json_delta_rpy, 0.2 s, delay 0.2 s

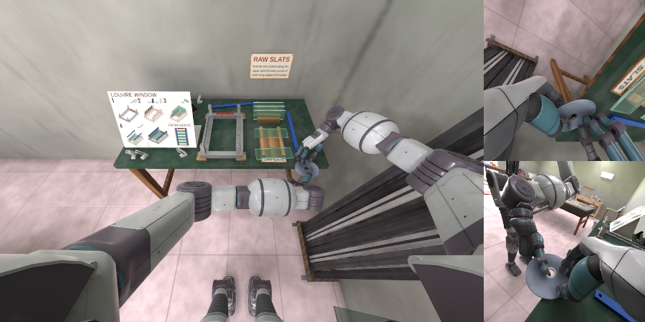R 624 -346 26, -27 2 -96, -26 96 9, 24, tips 23 36 153, 34 80 155, 9 80 154. L 563 -354 2, 88 -46 -7, 6 -3 100, 1, tips 21 -42 154, 34 -65 155, 8 -63 151. Base. Head 0 54. Camera 115 1 726, 58 0 -81, 0 -100 0

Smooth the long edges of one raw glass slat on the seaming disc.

{"right": {"grip": 0.21}, "left": {"grip": 0.21, "thumb": {"thumb_x": 0.3, "thumb_y": 2.7, "thumb_z": 0.2}, "index": {"index_x": 0.0, "index_y": -2.3, "index_z": -0.4}, "middle": {"middle_x": 0.5, "middle_y": -3.9, "middle_z": 0.7}}}
